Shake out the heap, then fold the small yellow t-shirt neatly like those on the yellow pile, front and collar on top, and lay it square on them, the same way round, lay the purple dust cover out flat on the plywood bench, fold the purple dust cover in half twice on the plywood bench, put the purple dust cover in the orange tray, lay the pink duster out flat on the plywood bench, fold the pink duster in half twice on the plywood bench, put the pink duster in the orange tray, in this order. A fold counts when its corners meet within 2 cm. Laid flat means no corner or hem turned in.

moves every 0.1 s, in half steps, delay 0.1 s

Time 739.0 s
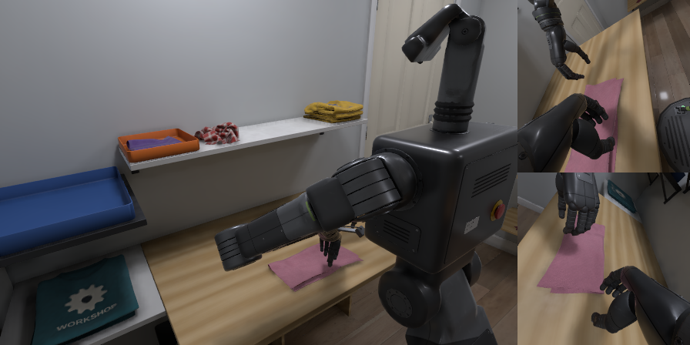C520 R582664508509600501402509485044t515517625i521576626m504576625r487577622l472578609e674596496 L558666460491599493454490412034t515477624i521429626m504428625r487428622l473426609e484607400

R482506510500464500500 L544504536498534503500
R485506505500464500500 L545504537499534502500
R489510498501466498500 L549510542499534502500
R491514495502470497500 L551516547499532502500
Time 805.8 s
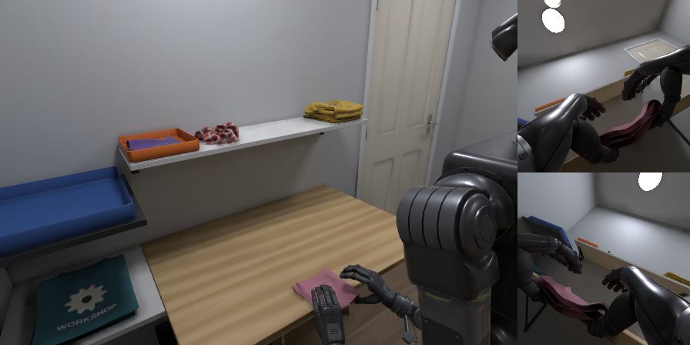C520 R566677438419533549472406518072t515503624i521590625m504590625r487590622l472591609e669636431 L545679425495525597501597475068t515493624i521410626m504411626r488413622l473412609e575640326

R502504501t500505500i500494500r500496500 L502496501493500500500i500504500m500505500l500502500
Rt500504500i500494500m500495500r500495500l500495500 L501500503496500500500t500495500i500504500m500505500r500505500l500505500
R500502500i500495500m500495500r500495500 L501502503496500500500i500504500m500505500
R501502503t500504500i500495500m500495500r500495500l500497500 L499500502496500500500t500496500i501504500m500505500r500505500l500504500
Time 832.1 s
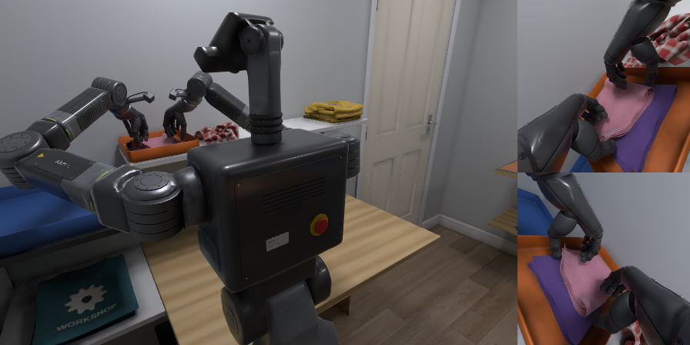C520 R423562512488599507415486551044t514518624i521576626m504576625r487577622l472578610e513564496 L397562497499599514505514401043t515482624i521424625m504424625r487424621l472422610e379546395

hold
R504494498 L507498493
R505490496 L510496487498500499500
R509482494 L512494480
R511476490 L514492478497500501500
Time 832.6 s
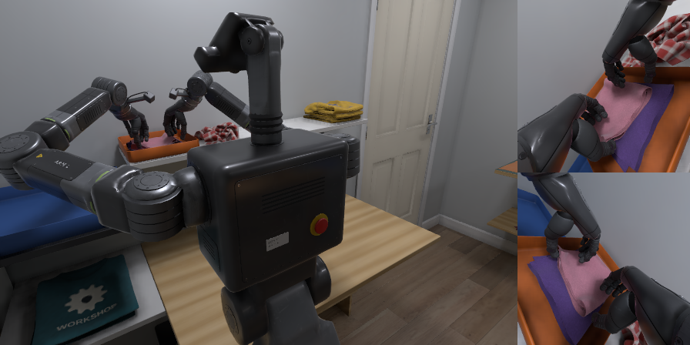C520 R423561512488599507415486551044t514517624i521576626m504576625r487577622l472578610e513564496 L398562495500599513505513401044t515483624i521424625m504424625r487424621l472422610e378546395

R513472489 L512490480
R513470489 L510484483500500500500
R514470492500498500500 L507478488503502499500
R512472491501498503500 L504472490
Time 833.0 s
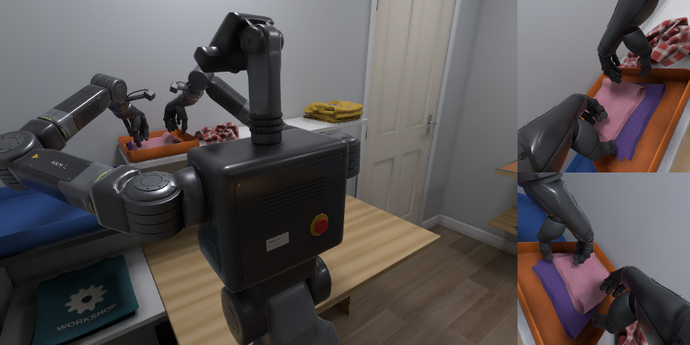C520 R425556510488599507415486551044t514517624i521576626m504576625r487577622l472578610e513561496 L399560491499599513505513401044t515483624i521424625m504424625r487424621l472422610e378545392

R514472492502498504500 L504470490503502499500e500488493
R515474495502498504500 L502470489504502500500e499486490
R516476496502496504500 L502470489506504501500
R515478495501496505500 L499472490506504501500
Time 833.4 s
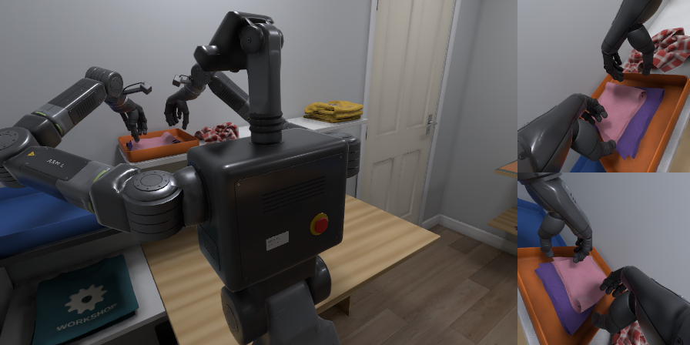C520 R427551509485599509414483549044t514517624i521576626m504576625r487577622l472578610e514559497 L399555490500599516503516401044t515483624i521424625m504424625r487424621l472422610e377543390

R515478495503498507500e515490507 L499470490507502500500
R514480497504498505500e523482509 L499470490507502500500
R517482499504498505500e523486509 L497470489507502500500
R517482499501498505500e521488508 L497472489507502500500
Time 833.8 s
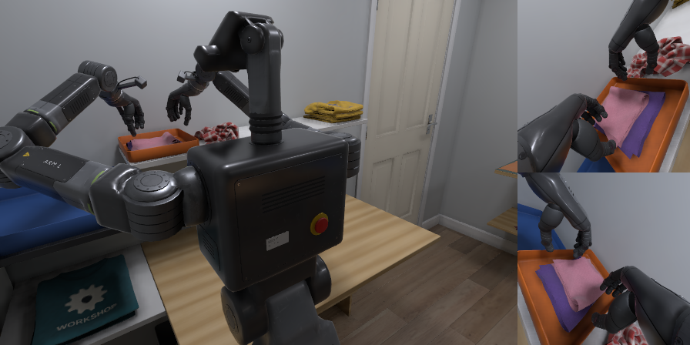C520 R429547509482598511414479547044t514517624i521576626m504576625r487577622l472578610e517557498 L398549488500598520501520402044t515483624i521424625m504424625r487424621l472422610e377542388

R514486499501498505500 L496476491506502501500
R510488499 L500480493
L502492497502500501500
L503496499
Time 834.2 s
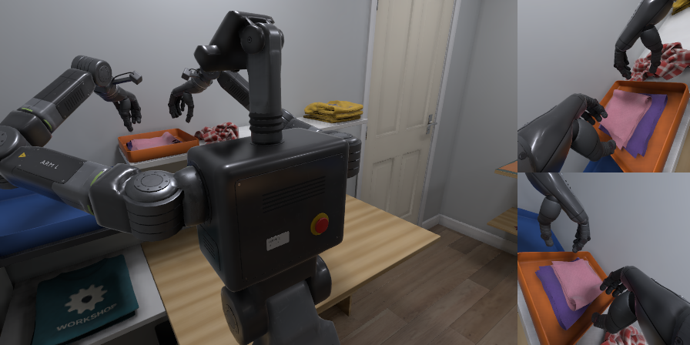C520 R431545509479597511414476546044t514517624i521576626m504576625r487577622l472578610e521556500 L397545487500597524500524403044t515483624i521424625m504424625r487424621l472422610e376541386

hold
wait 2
R501500498499498497500t501506500i500494500m500495500r500495500l500496500 L504504500t500494500i500504500m500505500r500505500l500503500
R499506497498496492500l500492500 L506510501500502500500
R494512499497492486500i500494500m500495500r500495500l500496500 L508518502503502499500i500504500m500505500r500505500l500503500
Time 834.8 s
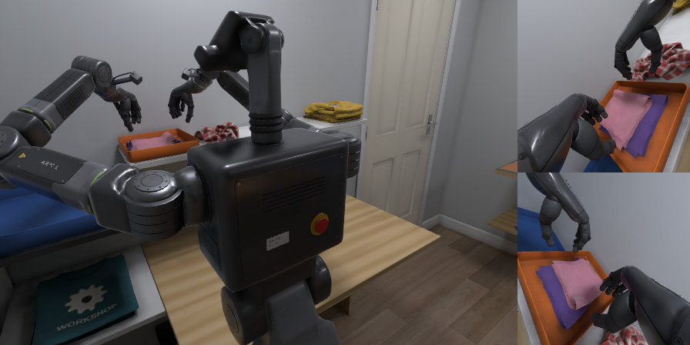C520 R431545509480597511414477545039t515520624i521573626m504574625r487575622l472576610e520556499 L397546487500597524500524403039t515480624i521426625m504426625r487426621l472423610e376542386

R491516499496490484500t500504500i500496500m500495500r500495500l500497499 L510520504t500497500i500501500m499500500l500503500
R490518496494490482500t500501500m500499500r500496500l500498499 L509524505503502499500t501491498i500504499m500501499
R492518498494492482500t500507499i500495499m500498500r500497500 L509524505t500499500i500501500m500501500
R492518498494492482500t499500500i500499500 L509524505502502501500t500495499i500503500m500503500
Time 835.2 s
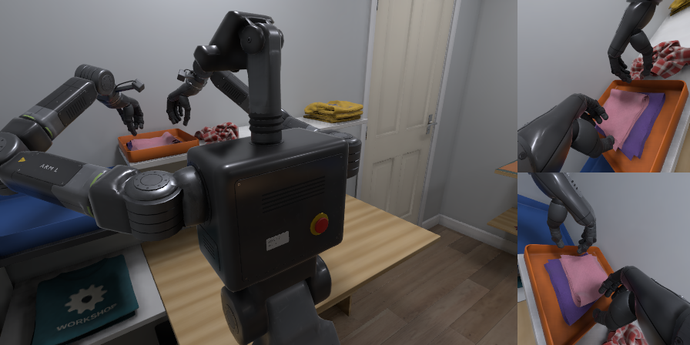C520 R429549508491599506409490540030t515524624i521568626m504569625r488569622l472571609e517553498 L398551488501597526499526403029t515473624i521430625m504429625r487429621l472426610e376544385

R494518499494490482500t500506499i500497499m500498500 L511522505t500505501i500499501m500501501
R492516498494490482500t500499500i500502500 L511524505503502499500
R491518499496490484500 L509522505t500504501m500499500
R490518496496490484500 L509524505
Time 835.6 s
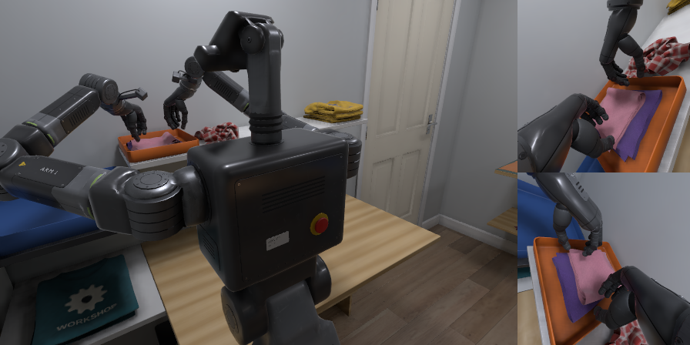C520 R427553508504600502406503534024t515528624i521566625m504568625r488568622l472570609e511551495 L400556489501596527498527404031t515476624i521430626m504430625r487429621l472427610e375547385

R492518498494490482500 L509524505502502501500
R492518498494492482500 L511524505
R492518498496492484500 L510522504503502499500
R495514497497492486500 L508516502
